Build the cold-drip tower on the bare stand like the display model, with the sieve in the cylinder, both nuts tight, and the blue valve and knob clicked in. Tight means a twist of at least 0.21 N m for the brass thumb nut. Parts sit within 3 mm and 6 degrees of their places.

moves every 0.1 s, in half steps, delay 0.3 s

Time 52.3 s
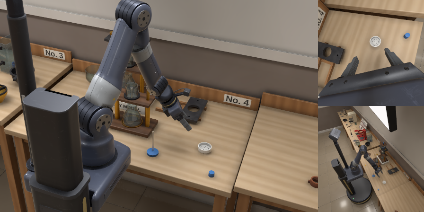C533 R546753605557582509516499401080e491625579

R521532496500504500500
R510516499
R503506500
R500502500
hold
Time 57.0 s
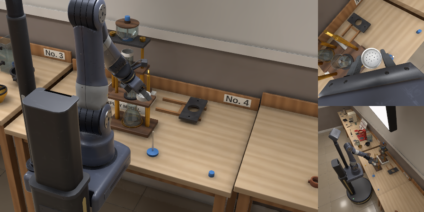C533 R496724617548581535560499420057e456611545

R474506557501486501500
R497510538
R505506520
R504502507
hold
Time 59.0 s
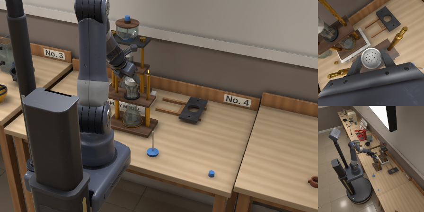C533 R485725646535582546580499440057e458613563

hold
hold
hold
R501500499500500500513
hold
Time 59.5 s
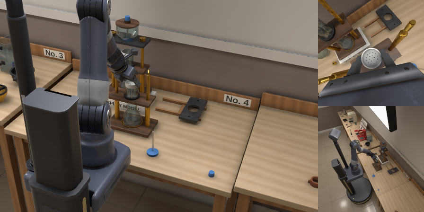C533 R485728646535581546580499440057e459613567

hold
hold
R499494496
R493482490
R494468481500502500500
R499454476500504500500
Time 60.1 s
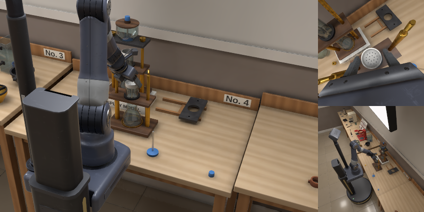C533 R485728646535581546580499440070e459613567

R526446475503516506500
R563444482504536513500
R588458494506556524538
R599480509512574533500
R600504519514586539500
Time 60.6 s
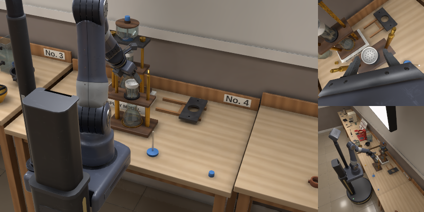C533 R486719641537582545576501435070e457611555

R597520527516592540500
R591532533517592539500
R587542537516592537500
R579552538513592534500
R576558541512592533500
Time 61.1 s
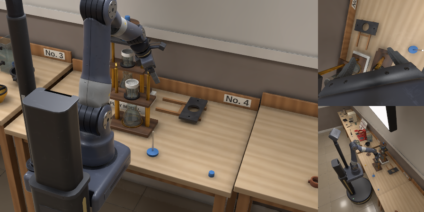C533 R511715644535589528514524404101e464613564

R574564541510592531500
R571568543507594531500
R565572543505596528500
R562578543502596526500
R557578543499588523500
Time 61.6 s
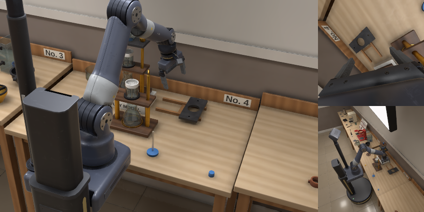C533 R533730655522597513428525435108e483626587

R552580541497580520500
R545580537497564514500
R540580534497544508500
R530570526498526504500
R518552516
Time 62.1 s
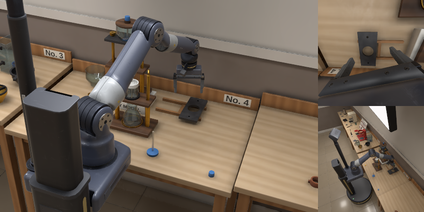C533 R549751667504600501401504513108e502653606

R510530507501502499500
R504516502
hold
R500500500
hold
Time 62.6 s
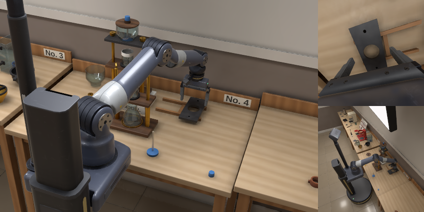C533 R556768673500600499406500535108e509673613

hold
R499498499
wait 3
R497498497
hold
R499498499
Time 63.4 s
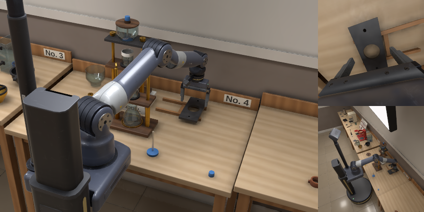C533 R557769673500600499406500534108e509674613

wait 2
R500510497
R499522499
R499538499
R499546499
R500544497
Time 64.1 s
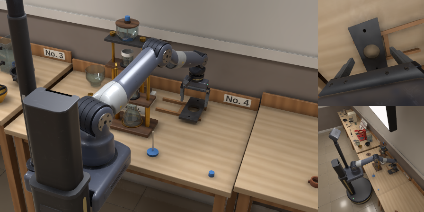C533 R556770673500600499406500534108e509674613

R500530497
R499516499
R499506499
hold
hold
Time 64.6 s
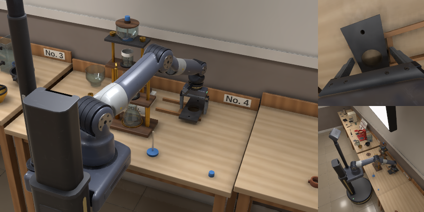C533 R556780673500600499406500534108e511681614

hold
R500498500503500500476
hold
R499498499500500500500
hold
hold
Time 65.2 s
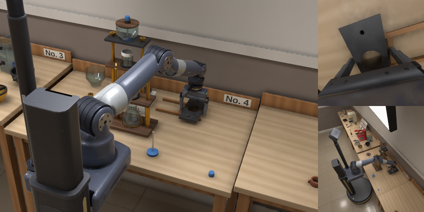C533 R556781673500600500406500534106e511681614

hold
R500492497
R500478497500500500490
R493452496500498500500
R482428487500494500500
R470406479500486500500
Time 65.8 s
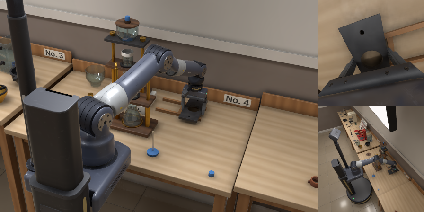C533 R556781673500600500406500534090e511681614

R460394472500474500500
R453386467500464500500
R450384464500456500500
R446384463499450501500
R445390464499450501500
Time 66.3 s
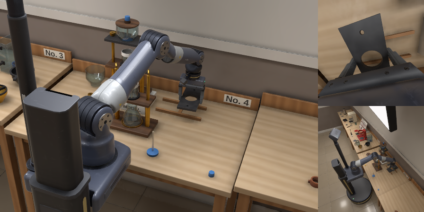C533 R551761669500600500403500524089e505661609

R442392464500450500500
R439392461500448500500
R433394461499446501500
R431398461499446501500
R425404461500444500500
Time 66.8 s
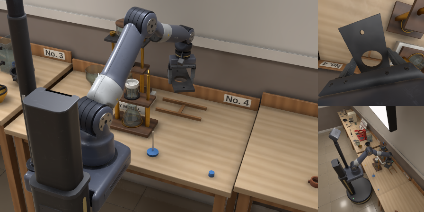C533 R536731660500600500402500480089e492636596

R416412460500442500500
R405424463499442501500
R394440465499440501500
R389470472500444500500
R395506481500454500500
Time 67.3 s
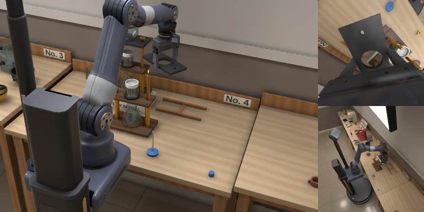C533 R517705649500600500425501434089e476620579

R415528492499468501500
R446534498499482501500
R473528501501490501500
R490516501
R497506500
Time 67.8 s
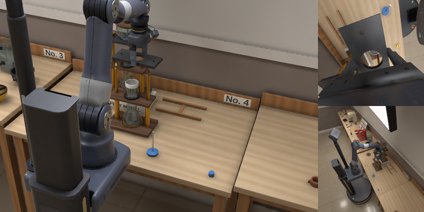C533 R490701643501600500461500408089e464614568

hold
hold
hold
hold
hold
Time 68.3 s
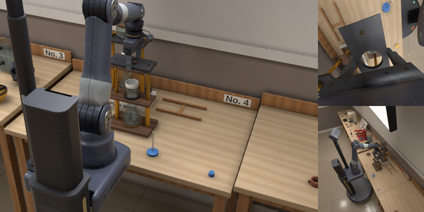C533 R486705644500600500466500406089e463614568

R501500499
hold
hold
R501498499
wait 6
R500504500
R500512500499500499500
R500514497
R500512497
R500508497
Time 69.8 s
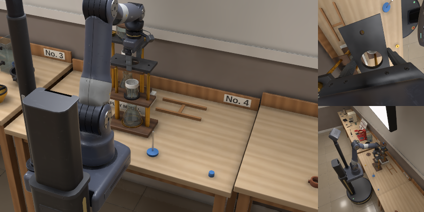C533 R486705644500600500466500406089e463614569

R501504499
hold
hold
hold
R499508499
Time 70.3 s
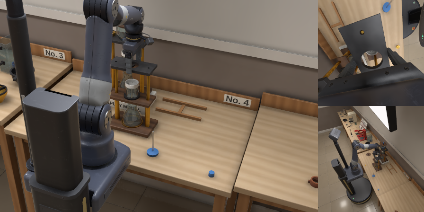C533 R486709644501600499466500406089e464615570

R499518499
R501522499
R501520499
R500514497
R500506497
hold
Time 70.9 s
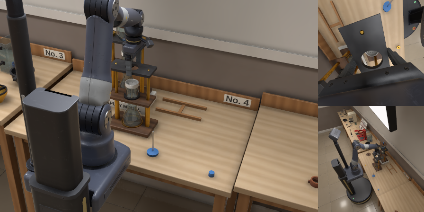C533 R486712644501600499466500406089e464615571

hold
R501500499500500500512
hold
hold
R500500500
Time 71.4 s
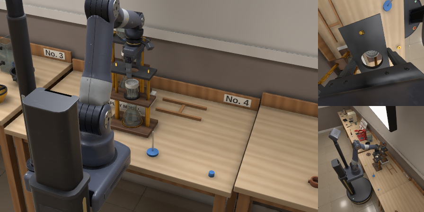C533 R486714644500600500466500406089e464615572

R500492500
R500476500
R495462491500498500500
R482454478500496500500
R462454459500486500500
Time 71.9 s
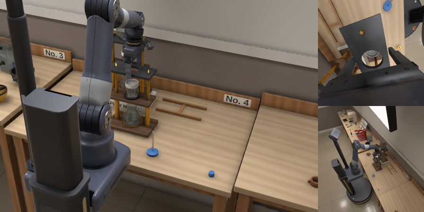C533 R486713644500600500465500406101e464615572

R437458436500474500500
R421478421500460500460
R411506416499448501460
R413540425499442501460
R420570435499440501464
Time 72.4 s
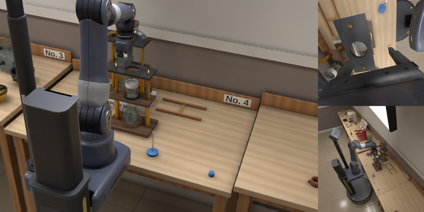C533 R476702634501600500479500402101e460612559

R428590447499440501500
R438602457500442500500
R444610467500444500500
R451614474500446503500
R457620480500450503500
